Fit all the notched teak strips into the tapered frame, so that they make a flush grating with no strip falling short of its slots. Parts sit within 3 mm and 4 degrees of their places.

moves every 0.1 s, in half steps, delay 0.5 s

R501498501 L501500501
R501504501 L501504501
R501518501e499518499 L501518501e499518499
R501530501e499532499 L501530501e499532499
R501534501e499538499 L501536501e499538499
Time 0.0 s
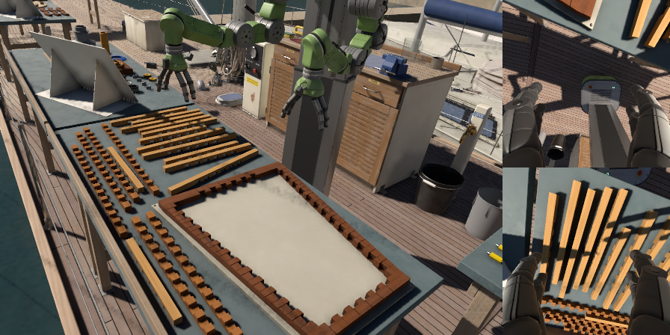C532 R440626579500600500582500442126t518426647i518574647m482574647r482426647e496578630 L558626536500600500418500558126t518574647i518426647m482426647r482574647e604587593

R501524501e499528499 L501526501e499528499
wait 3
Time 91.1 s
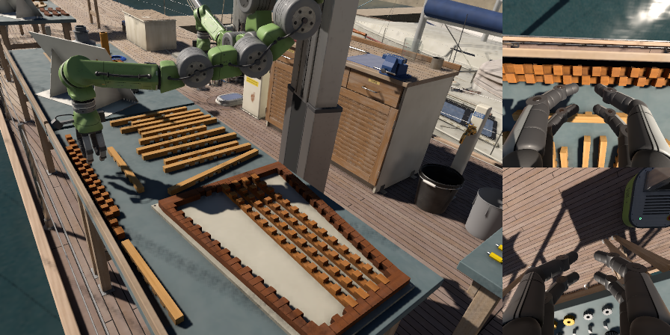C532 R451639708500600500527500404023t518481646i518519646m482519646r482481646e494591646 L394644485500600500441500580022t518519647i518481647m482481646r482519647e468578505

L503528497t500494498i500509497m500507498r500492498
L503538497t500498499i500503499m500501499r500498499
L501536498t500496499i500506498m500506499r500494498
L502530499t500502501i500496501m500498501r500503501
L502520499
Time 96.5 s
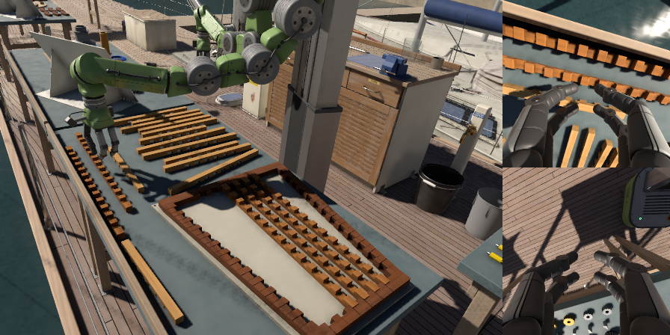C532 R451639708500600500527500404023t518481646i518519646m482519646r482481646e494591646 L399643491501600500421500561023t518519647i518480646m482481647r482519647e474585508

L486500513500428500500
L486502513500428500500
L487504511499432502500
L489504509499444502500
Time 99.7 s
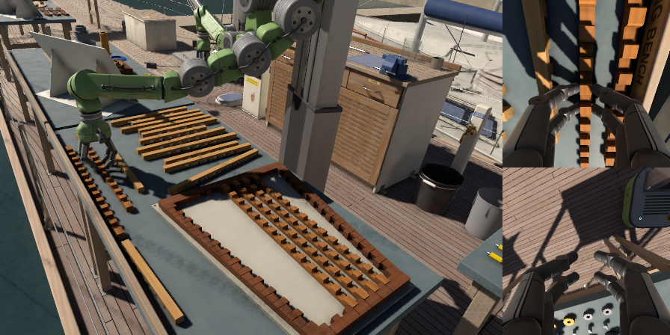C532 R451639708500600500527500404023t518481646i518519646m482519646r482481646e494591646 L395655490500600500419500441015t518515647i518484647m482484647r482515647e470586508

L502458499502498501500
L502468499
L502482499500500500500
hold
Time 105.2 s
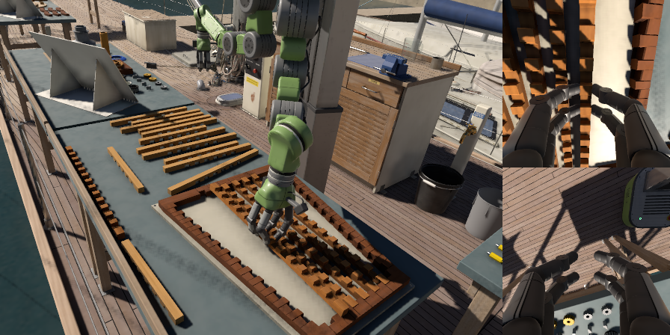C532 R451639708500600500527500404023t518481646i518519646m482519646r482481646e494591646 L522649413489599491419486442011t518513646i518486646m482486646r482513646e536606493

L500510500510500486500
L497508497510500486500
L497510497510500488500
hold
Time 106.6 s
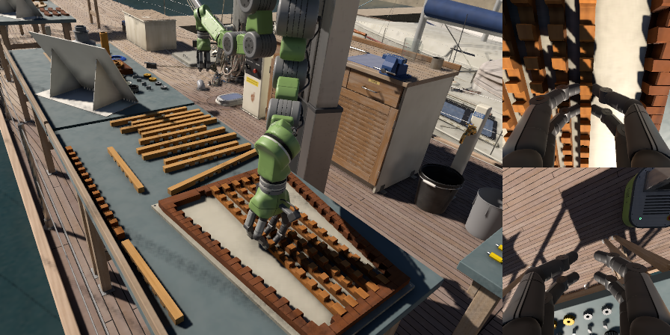C532 R451639708500600500527500404023t518481646i518519646m482519646r482481646e494591646 L522652413500600500419500442012t518513646i518485646m482486646r482514646e533604488

L481454507500508500500
L446458520500520500500r500502500
L414472532500532500500t500501500m500499500r500502500
L397482540500538500500i500500501m500499501r500502500
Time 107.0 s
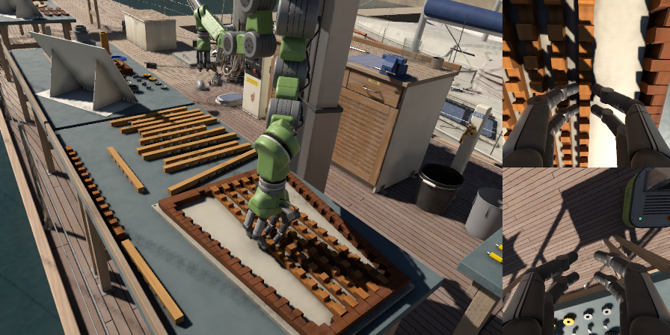C532 R451639708500600500527500404023t518481646i518519646m482519646r482481646e494591646 L522652413500600500419500442018t518516646i518482647m482482647r482515647e533604488

L393486540500540500500t500501500i500499501
L394490543502540501500t500501500r500501500
L395492541501540502500
L395494541501540502500
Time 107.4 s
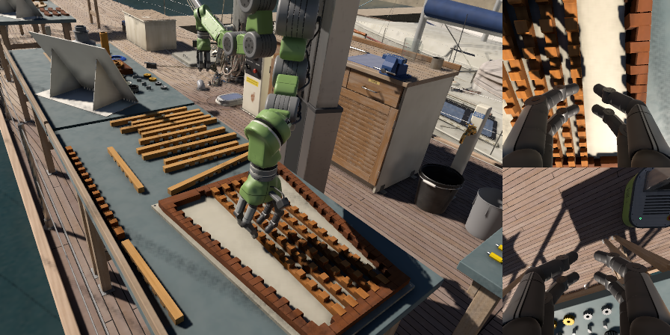C532 R452639708500600500527500404023t518481646i518519646m482519646r482481646e494591646 L514645416500600500413500450020t518518646i518481646m482482646r482517647e531601488

L397496541499540502500
L396496543499540502500
L396496543499540502500
L396496545502540501500
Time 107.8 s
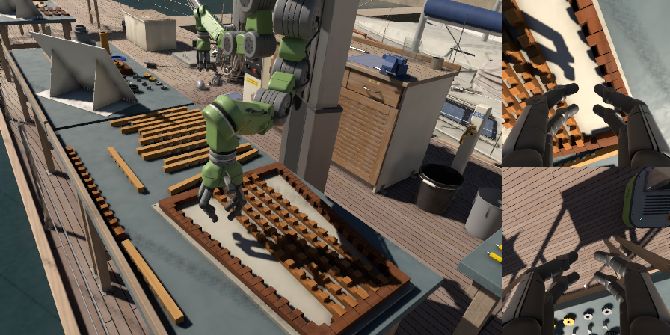C532 R451639708500600500527500404023t518481646i518519646m482519646r482481646e494591646 L491642424501600500403501477022t518519646i518481647m482480647r482519647e524599491

L396498545502540501500
L398498546499540502500
L397500548499540502500
L399500548499538502500
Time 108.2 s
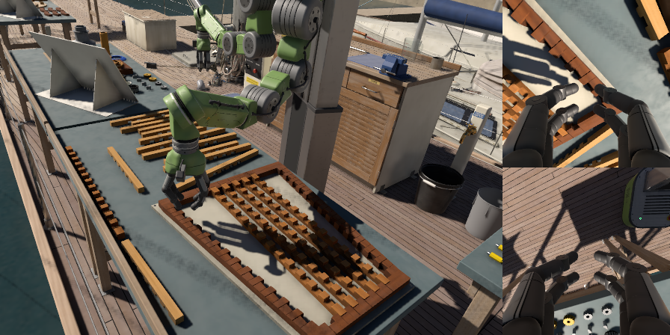C532 R451639708500600500527500404023t518481646i518519646m482519646r482481646e494591646 L472641432501600500400501503023t518519646i518481647m482480647r482519647e516598492

L399500548501538502500
L399502548501540502500
L399506548501540502500
L399508548499540504500
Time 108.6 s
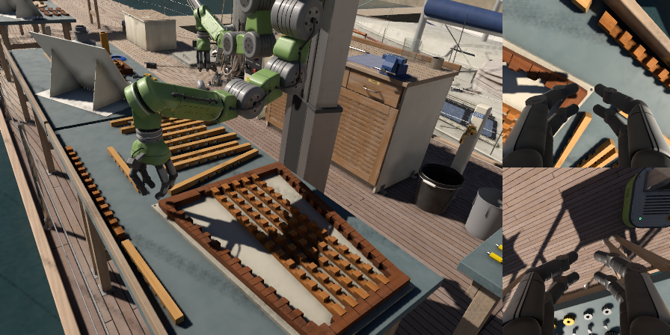C532 R451639708500600500527500404023t518481646i518519646m482519646r482481646e494591646 L449641442501600500405501532023t518519646i518481647m482481647r482519647e504594493

L403508547499538504500
L420508540499532502500
L440506529501524502500
L470502512
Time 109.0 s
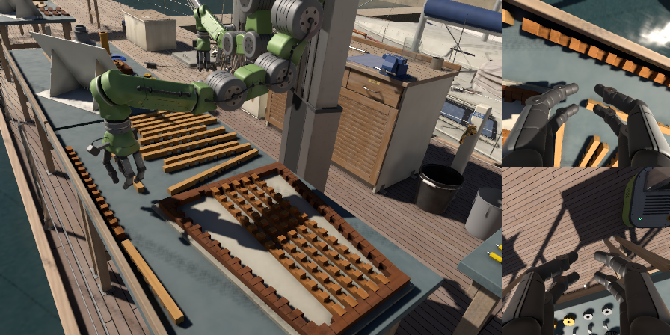C532 R451639708500600500527500404023t518481646i518519646m482519646r482481646e494591646 L425642453501600500420501560023t518519646i518481647m482481647r482519647e491590493

L493500502499504504500
L505500497
hold
hold
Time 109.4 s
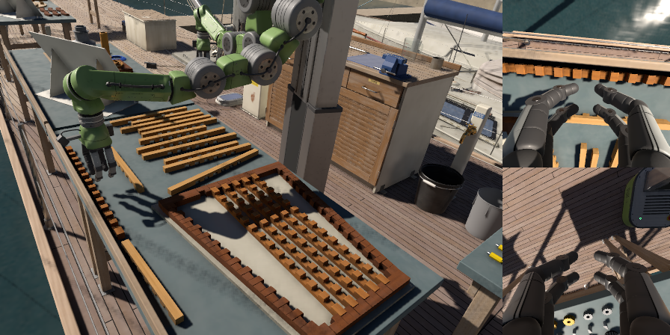C532 R451639708500600500527500404023t518481646i518519646m482519646r482481646e494591646 L406644463502600500438501579023t518519646i518481647m482481647r482519647e477582495

hold
hold
L503498497
hold
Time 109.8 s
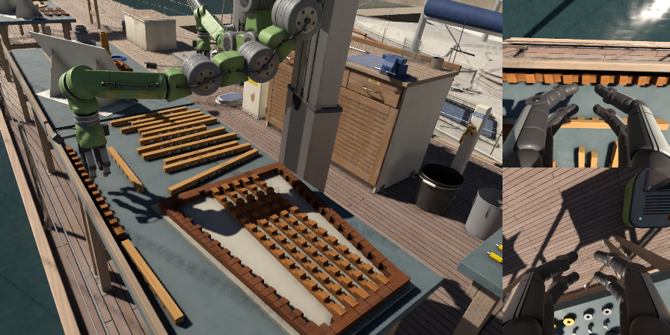C532 R451639708500600500527500404023t518481646i518519646m482519646r482481646e494591646 L403644464500600500441500581023t518519646i518481647m482481647r482519647e474580495

hold
hold
L502514499t500499500i500503499m500503499r500497499
L501530498t500494498i500510497m500510497r500490497
L502538501t500498499i500503499m500503499r500497499
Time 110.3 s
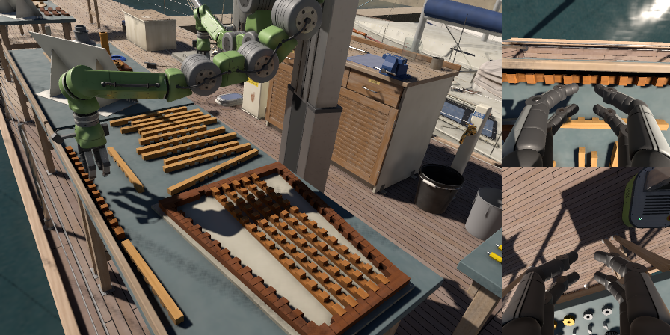C532 R451639708500600500527500404023t518481646i518519646m482519646r482481646e494591646 L403644464500600500441500581023t518519646i518481647m482481647r482519647e474580495

L502536501t500494498i500509497m500509497r500491497
L502530501t500502502i500496502m500496502r500504502
L502522499
L502512499r500506502
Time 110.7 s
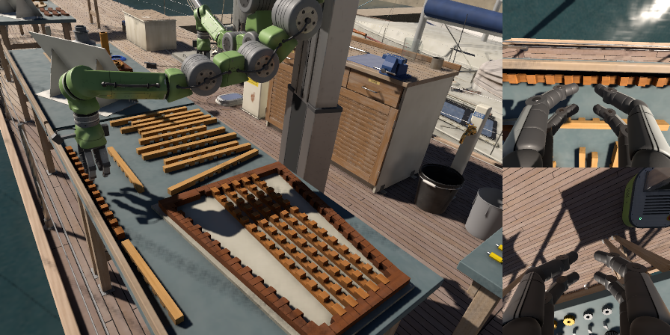C532 R451639708500600500527500404023t518481646i518519646m482519646r482481646e494591646 L403645463500600500441500581022t518519646i518481646m482481647r482519647e474580495

Lt500501500i500497501
L504502499m500499500
Lt500497500i500502500m500503500r500497500
Lt500496500i500504500m500505500r500495500
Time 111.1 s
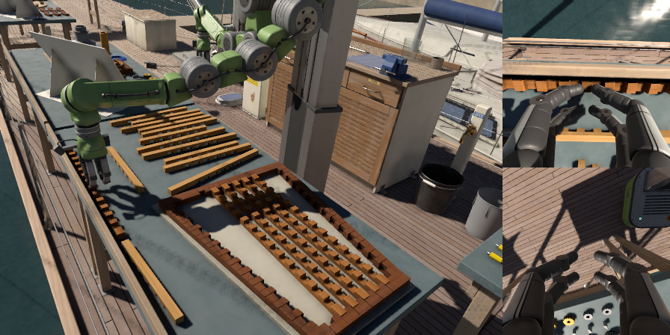C532 R451639708500600500527500404023t518481646i518519646m482519646r482481646e494591646 L403653463500600500441500581010t518514645i518488644m482488645r482512645e473582495

Lt500495500m500505500
Lt501500500i500499500m500506500r500495500
Lt500501500i500499500m500506500r500495500
Lm500506500r500495500
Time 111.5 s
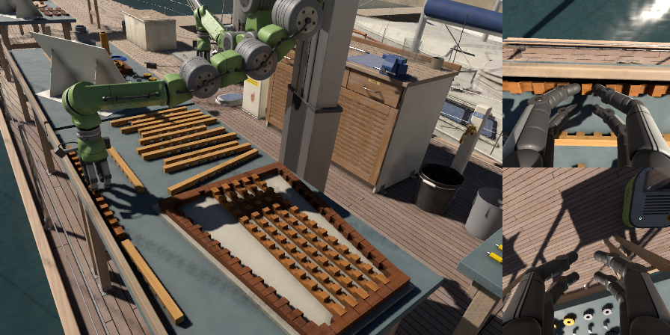C532 R451639708500600500527500404023t518481646i518519646m482519646r482481646e494591646 L403654463500600500441500581017t518517646i518484646m482483647r482517647e473582495

Lm500506500r500495500
Lr500495500
Lt500494498i500508497m500508496r500492496
Lt500484493i500523490m500522487r500478488
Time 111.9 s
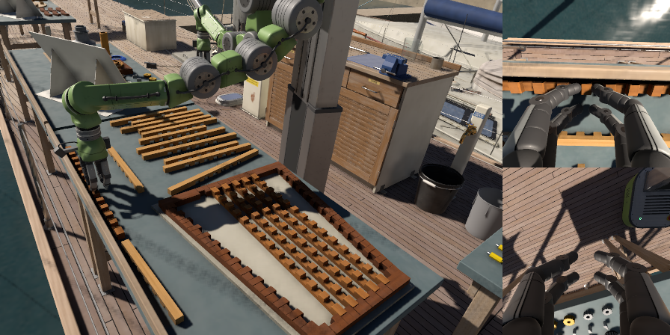C532 R451639708500600500527500404023t518481646i518519646m482519646r482481646e494591646 L403654463500600500441500581015t518515647i518484647m482489647r482512647e473582495

Lt500474487i500535480m500534476r500467477
Lt500474486i500537478m500535474r500465475
L504500499t500474485i500536478m500535474
L506498500t500481489i500531481m500533477r500467478
L508490502t500480489i500532480m500534476r500467477
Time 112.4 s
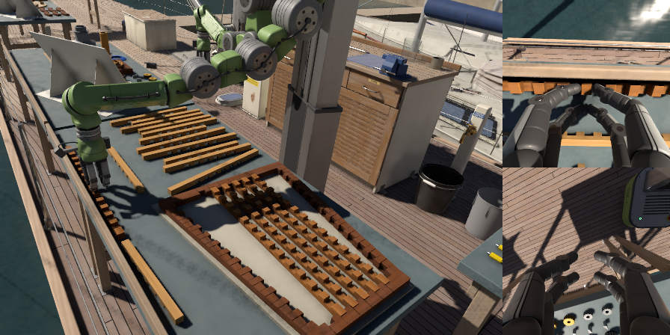C532 R451639708500600500527500404023t518481646i518519646m482519646r482481646e494591646 L403654463500600500441500581014t518515647i518484646m482494647r482507647e473582495

L518490509t500479488i500533479m500535475r500466476
L529492521
L539496525
L537496525
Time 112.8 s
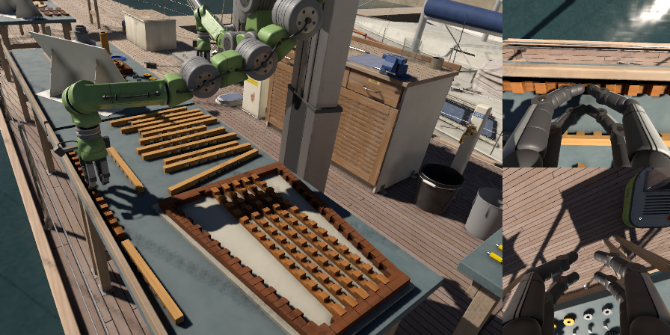C532 R451639709500600500527500404023t518481646i518519646m482519646r482481646e494591646 L403653463499600499441500581002t518508644i518490645m482496646r482505645e473582495

L525504515
L509508505m500534475
L500506500t500485492i500524487m500525484r500475484
Lt500498499i500507497m500504496r500495496
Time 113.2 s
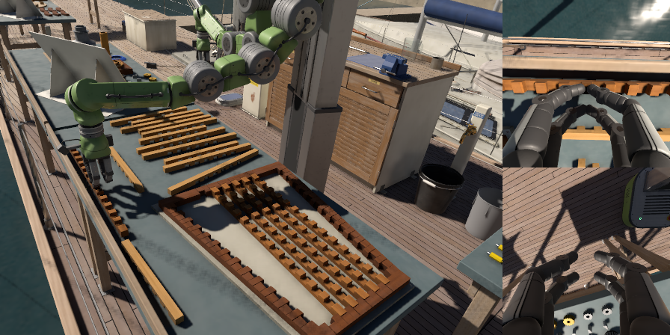C532 R451639708500600500527500404023t518481646i518519646m482519646r482481646e494591646 L405653464500600500441500581002t518508644i518490645m482496645r482505645e477586497

Lt500508502i500494502m500489501r500510501
Lt500510502i500492502m500487501r500512501
Lt500511503i500490503
Li500494501
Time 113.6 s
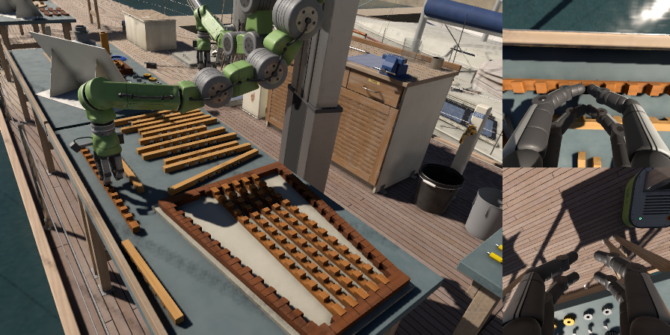C532 R452639709500600500527500404023t518481646i518519646m482519646r482481646e494591646 L411653469500600500441500581002t518508644i518490645m482496645r482505645e482590499

Lt500501500i500498500
L502496499
L502480499
L502464499t500501500i500499500m500498500r500502500
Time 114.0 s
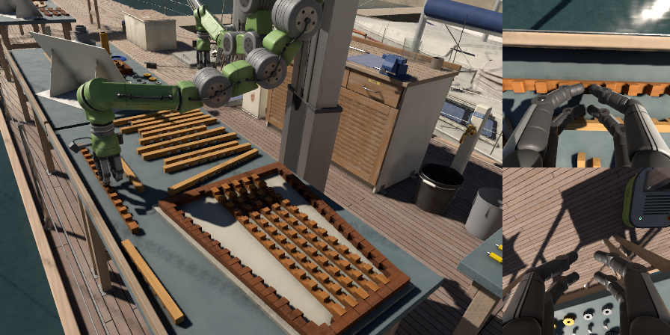C532 R451639708500600500527500404023t518481646i518519646m482519646r482481646e494591646 L410653469500600500441500581011t518514646i518487646m482489646r482512646e481590499

L502456499
L502460499
L502474499
hold
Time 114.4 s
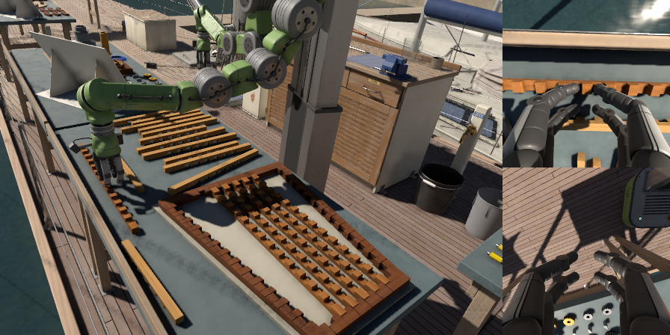C532 R451639708500600500527500404023t518481646i518519646m482519646r482481646e494591646 L410653469500600500441500581021t518519647i518482647m482482647r482518646e481590499

hold
hold
hold
L504498501
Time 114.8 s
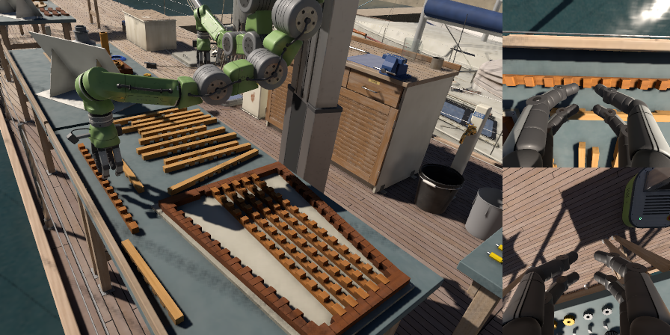C532 R451639708500600500527500404023t518481646i518519646m482519646r482481646e494591646 L410645469500600500441500581022t518519647i518481647m482481647r482519646e481588499

hold
hold
hold
L499496504502484501500
L494494507502466501500
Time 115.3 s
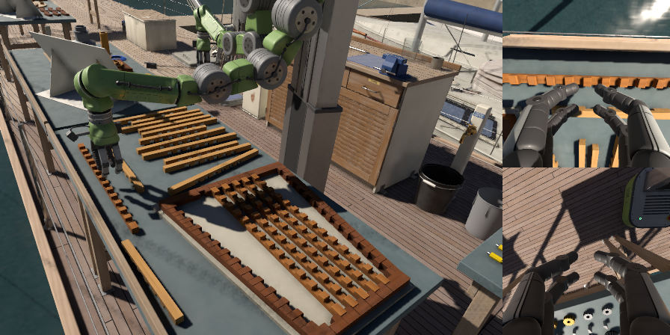C532 R451639708500600500527500404023t518481646i518519646m482519646r482481646e494591646 L410644469500600500441500581023t518520647i518481647m482481647r482519646e481587499

L489492509500448500500
L487492511500436500500
L486494513500430500500
L484496512500428500500
L484496512500428500500
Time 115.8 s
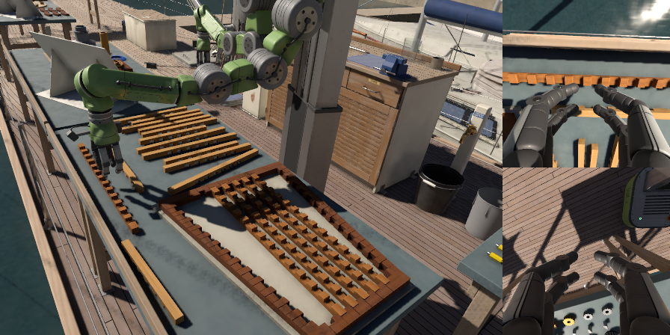C532 R451639708500600500527500404023t518481646i518519646m482519646r482481646e494591646 L410644469500600500440500580023t518520647i518481647m482481647r482519646e481587499

L484498512500428500500
L486500513500430500500
L487500511500430500500
L485502510499430502500
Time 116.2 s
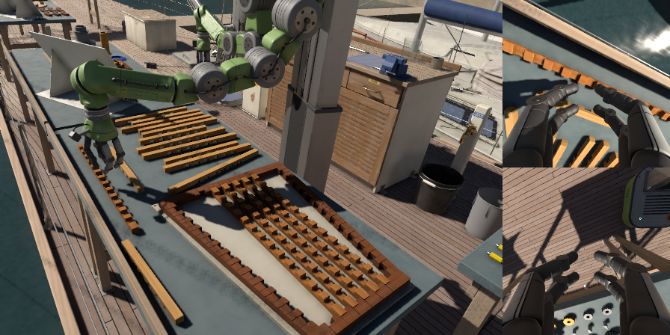C532 R451639708500600500527500404023t518481646i518519646m482519646r482481646e494591646 L407643471500600500411500545023t518520647i518481647m482481647r482519646e479587500

L484504512499430502500
L488506511500442500500
L494504507500458500500
L498502501500476500500
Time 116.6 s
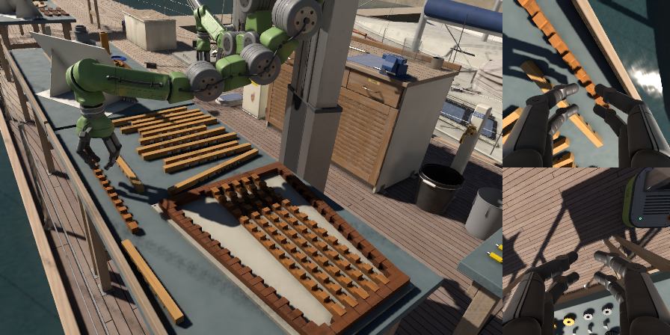C532 R451639708500600500527500404023t518481646i518519646m482519646r482481646e494591646 L403643474500600500400500495023t518520647i518481647m482481647r482519646e476586501

L502500501
hold
hold
L515512485
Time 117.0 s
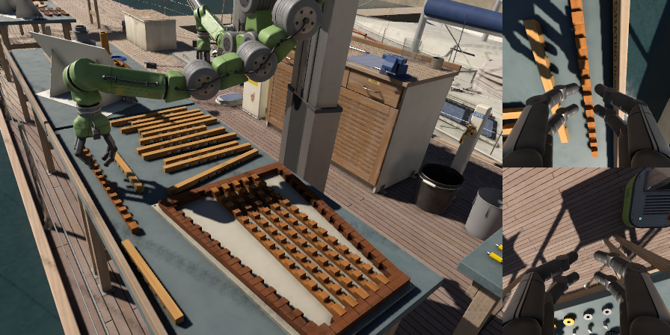C532 R451639708500600500527500404023t518481646i518519646m482519646r482481646e494591646 L400644477500600500412500453023t518520647i518481647m482481647r482519646e473586501

L525526472
L529536465
L526538468
L518536480
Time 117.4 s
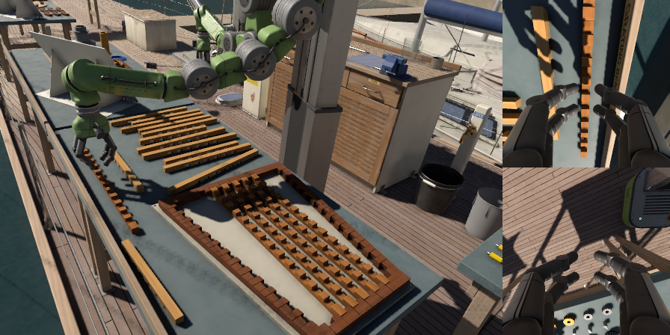C532 R451639708500600500527500404023t518481646i518519646m482519646r482481646e494591646 L399644477500600500420500441023t518520647i518481647m482481647r482519646e472585502

L508530494t500497500i500503500m500503500r500498500
L502516501t500495500i500505500m500505500r500496500
L502506501t500495500i500505500m500505500r500496500
Lt500495500i500506500m500505500r500496500
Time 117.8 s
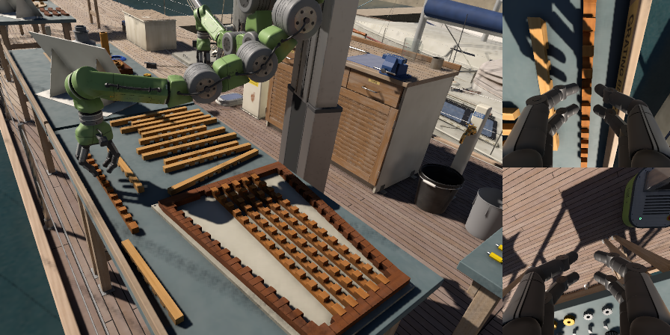C532 R451639709500600500527500404023t518481646i518519646m482519646r482481646e494591646 L402648474500600500420500441023t518520647i518481647m482481647r482519646e475588500

Lt501500500i500501500m500501500r500496501
Lt500495498i500508497m500507497r500494498
Lt500484493i500523489m500522490r500479490
L502488501t500474486i500535479m500535480r500467480
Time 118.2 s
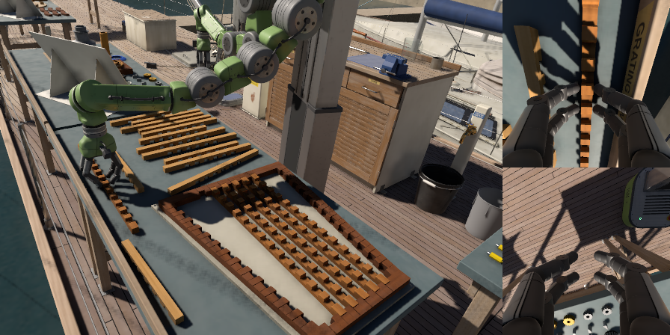C532 R451639708500600500527500404023t518481646i518519646m482519646r482481646e494591646 L405655470500600500419501441018t518517647i518483647m482483647r482518646e476590499

L502474501t500472485i500538476m500538477r500463477
L502460499t500473485i500538476r500464478
L504456499
L502458499
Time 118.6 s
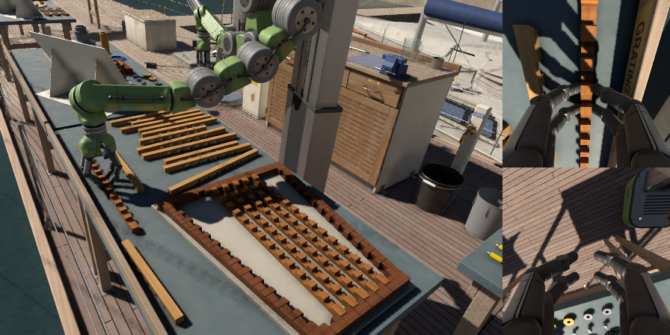C532 R451639708500600500527500404023t518481646i518519646m482519646r482481646e494591646 L404655470500600500419500441014t518515647i518485647m482485647r482515647e476590499

L502468501
L502482499
hold
hold
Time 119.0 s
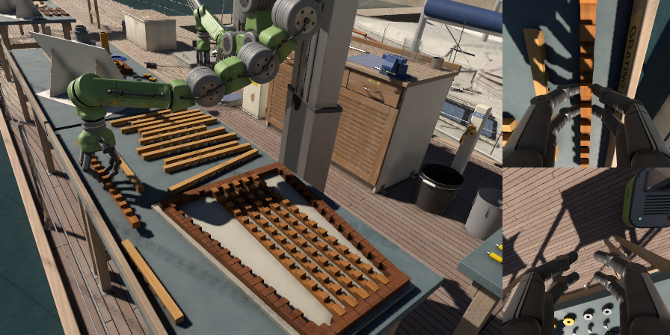C532 R451639708500600500527500404023t518481646i518519646m482519646r482481646e494591646 L404650470500600500419500441011t518513646i518486646m482486646r482514646e476590499

hold
L524496488499500502500
L547492472
L573490456499500502500
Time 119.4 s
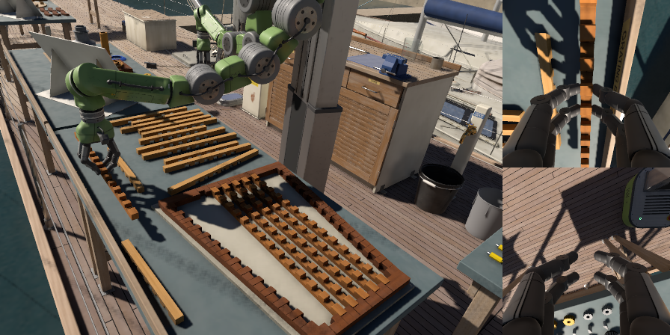C532 R451639708500600500527500404023t518481646i518519646m482519646r482481646e494591646 L404645470500600500419500441011t518513646i518486646m482486646r482514646e476588499

L588488446498502501500
L596490440498502501500
L598490440498500501500
L598494440498500501500
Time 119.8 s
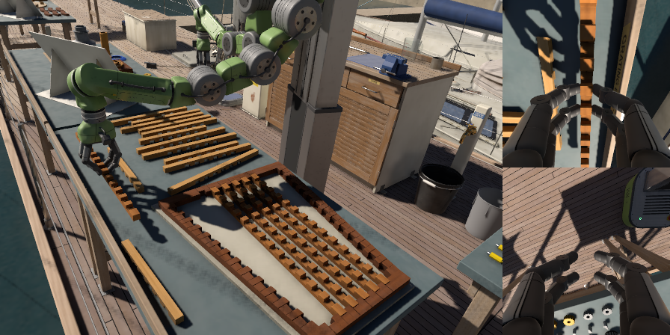C532 R451639708500600500527500404023t518481646i518519646m482519646r482481646e494591646 L406644470500600500419500441011t518513646i518486646m482486646r482514646e477589499

L597496442498500501500
L597498442
L597498442498500501500
L597500442
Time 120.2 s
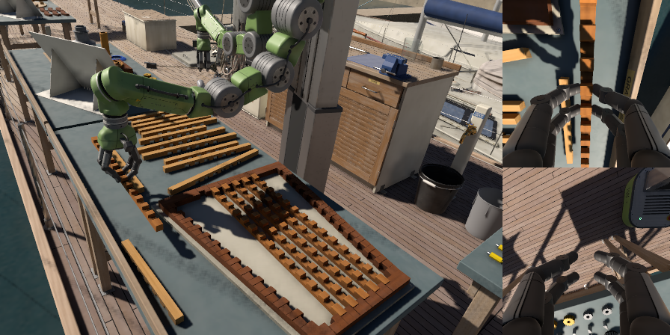C532 R451639708500600500527500404023t518481646i518519646m482519646r482481646e494591646 L425642458497600498419497442011t518513646i518486646m482486646r482514646e490596497

L599500443498500501500
L599500445498500501500
L599502445498500501500
L598502447498500501500
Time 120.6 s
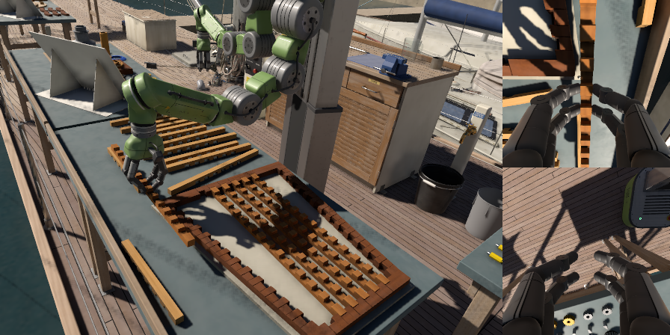C532 R451639708500600500527500404023t518481646i518519646m482519646r482481646e494591646 L445641446496600497419495441011t518513646i518486646m482486646r482514646e503601495

L598502449498500501500
L600504449498500501500
L600506449498500501500
L600506449498500501500
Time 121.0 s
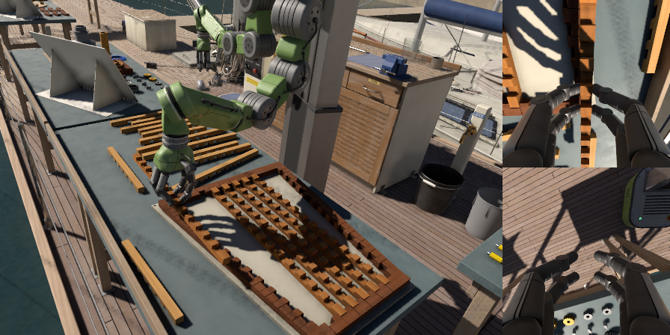C532 R451639708500600500527500404023t518481646i518519646m482519646r482481646e494591646 L465642434494600495419492442011t518513646i518486646m482486646r482514646e514603494

L599508451496500501500
L599510451496500501500
L596512454498500501500
L579512462498500501500
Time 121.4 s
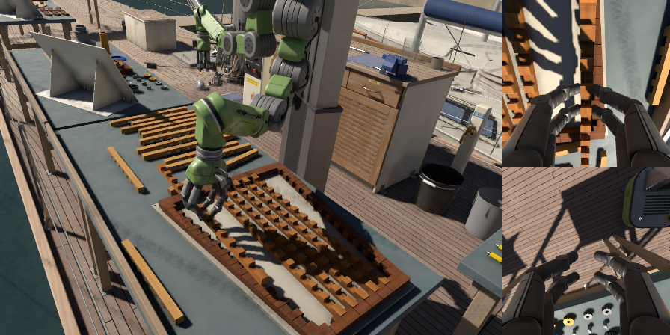C532 R451639708500600500527500404023t518481646i518519646m482519646r482481646e494591646 L483642424492599494419490442011t518513646i518486646m482486646r482514646e522604493

L560508473498500501500
L533504486
L512500495
hold
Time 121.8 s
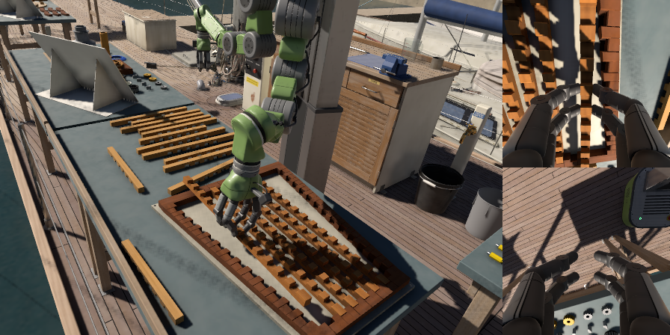C532 R451639708500600500527500404023t518481646i518519646m482519646r482481646e494591646 L506645412490599492419487442011t518513646i518486646m482486646r482514646e529605490

hold
hold
hold
L501500502
